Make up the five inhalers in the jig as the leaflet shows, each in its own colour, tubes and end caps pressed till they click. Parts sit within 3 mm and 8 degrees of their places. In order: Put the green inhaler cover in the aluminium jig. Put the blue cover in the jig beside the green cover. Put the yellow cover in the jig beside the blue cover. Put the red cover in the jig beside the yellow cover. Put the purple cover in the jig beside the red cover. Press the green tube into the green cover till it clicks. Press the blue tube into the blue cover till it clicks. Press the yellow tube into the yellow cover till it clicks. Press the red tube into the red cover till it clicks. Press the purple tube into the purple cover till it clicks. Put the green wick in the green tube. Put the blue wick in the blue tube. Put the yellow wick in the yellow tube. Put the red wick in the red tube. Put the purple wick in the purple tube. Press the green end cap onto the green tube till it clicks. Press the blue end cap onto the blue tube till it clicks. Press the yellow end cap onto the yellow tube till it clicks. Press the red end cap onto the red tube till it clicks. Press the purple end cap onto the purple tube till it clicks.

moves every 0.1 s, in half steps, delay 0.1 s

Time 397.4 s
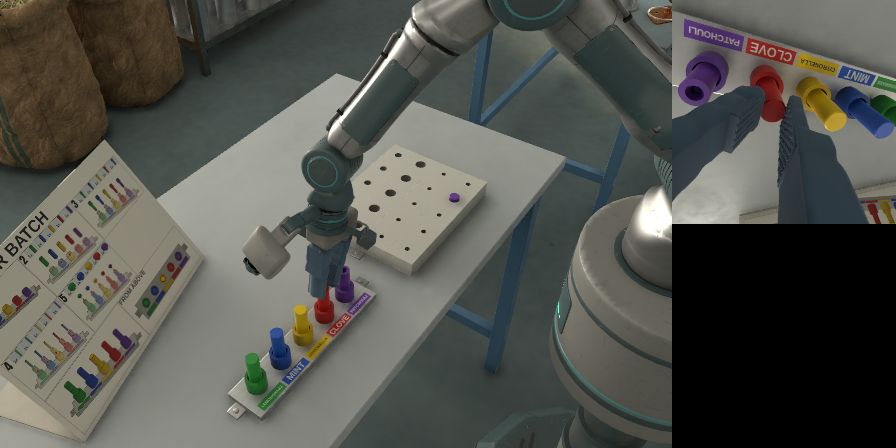C543 R486710429488598484442480421018e555574434

R503500500
R504492501
R504490501
hold
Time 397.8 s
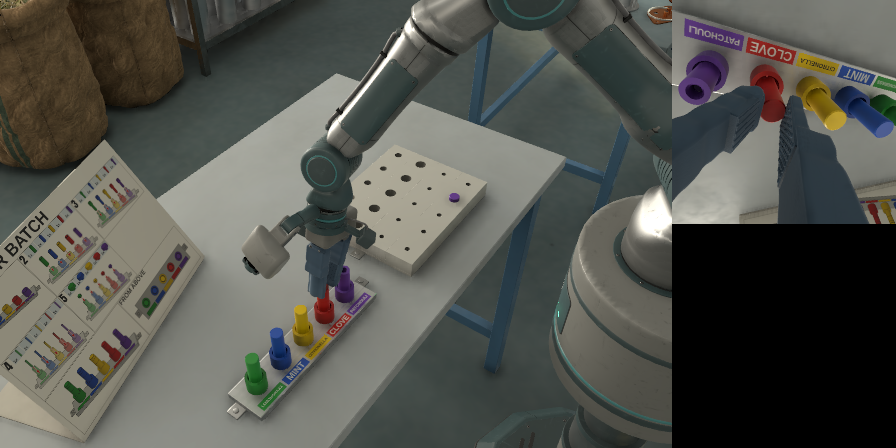C543 R486710429488598484442480421018e555574434

hold
hold
hold
R503500500
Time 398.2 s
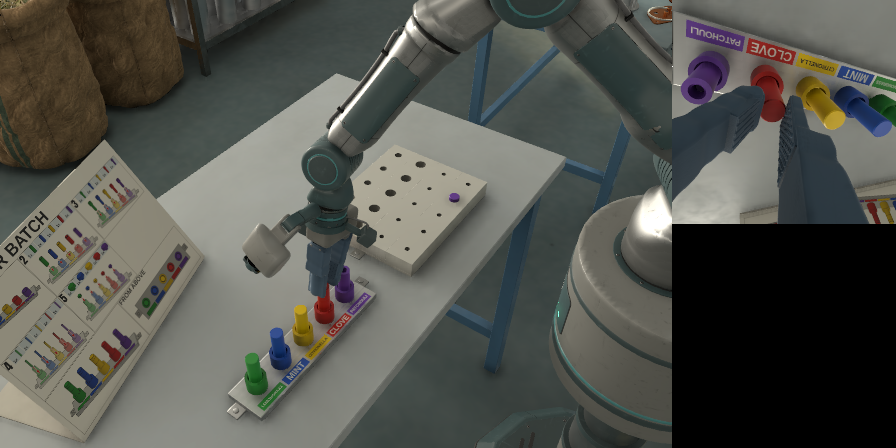C543 R486709429488598484442480421018e556573434

R503502500500500500510
R501502501500500500507
hold
hold
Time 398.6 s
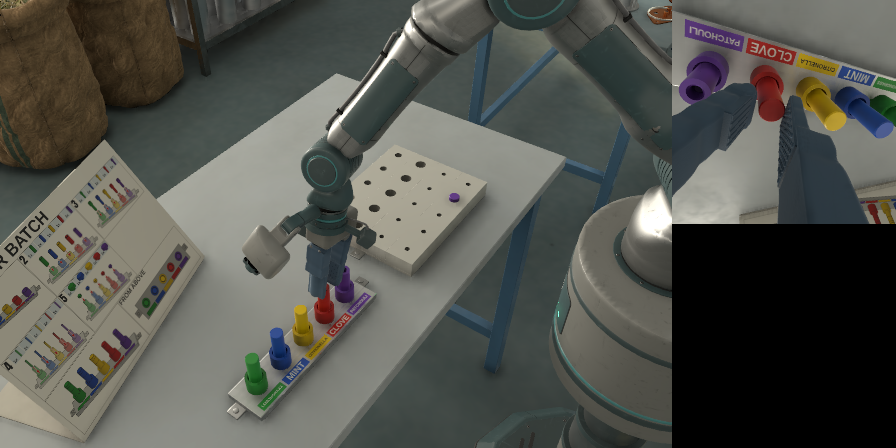C543 R486710429488598484442480421027e555574434

hold
hold
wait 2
R503478500
R507462504
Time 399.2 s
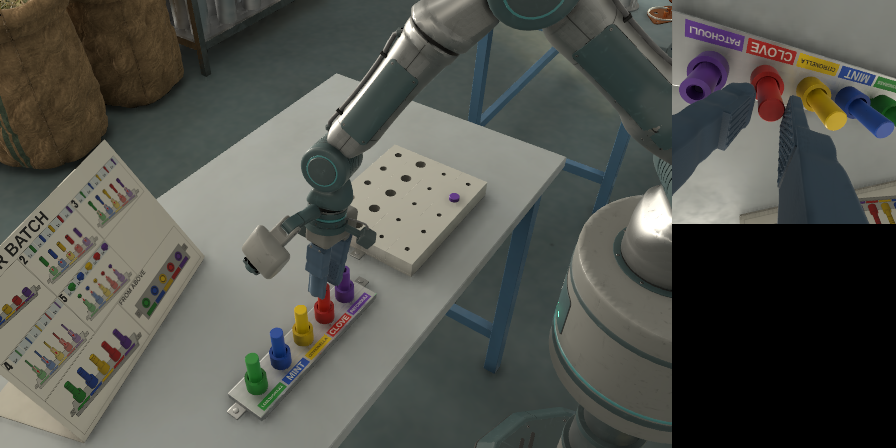C543 R486710429488598484442480421025e555574434

R528458526501500499500
R551470551
R564486569
R572502576
